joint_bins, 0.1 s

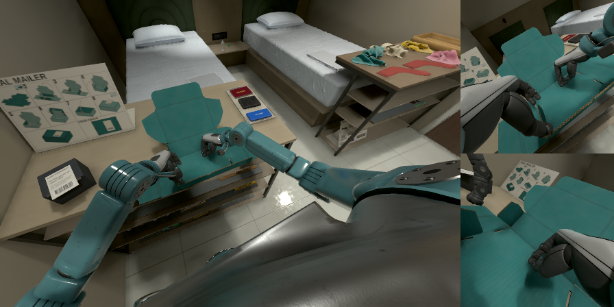R joints 29 25 -30 91 42 -51 13, 539 -120 16, 1 36 -93, 95 30 12, 0, tips 14 47 121, 23 50 125, 4 44 120. L joints 35 16 -48 117 14 -84 54, 450 5 101, -1 -28 -96, -99 14 -3, 54, tips 15 -12 125, 21 -83 126, 4 -80 125. Torso joints 315. Base. Head -27 53. Camera 130 -33 562, 53 -27 -80, -45 -89 0

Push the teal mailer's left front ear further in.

128 128 128 128 128 128 128 0 127 121 130 129 133 130 127 130 129 130 130 134 124 143 134 122 120 128 120 127 128 129 128 128 130 127 128 128 128 128 128 128
